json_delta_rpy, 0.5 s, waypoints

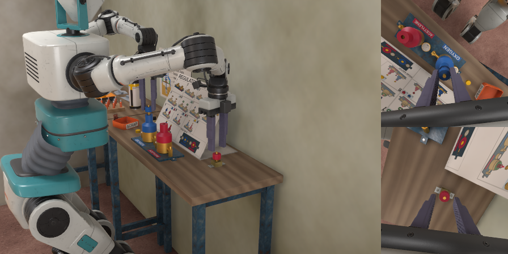R 448 -252 72, 0 0 -100, 97 24 0, 42. L 348 62 141, 0 0 -100, -74 67 0, 27. Base. Camera -354 -1477 629, 47 82 -32, 87 -50 0

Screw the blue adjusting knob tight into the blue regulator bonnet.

{"right": {"position": {"x": 0.1, "y": -0.1, "z": 0.1}}, "left": {"position": {"x": -0.4, "y": -0.3, "z": -2.1}, "rotation": {"roll": 0.5, "pitch": 0.1, "yaw": -63.2}, "grip": 0.16}}
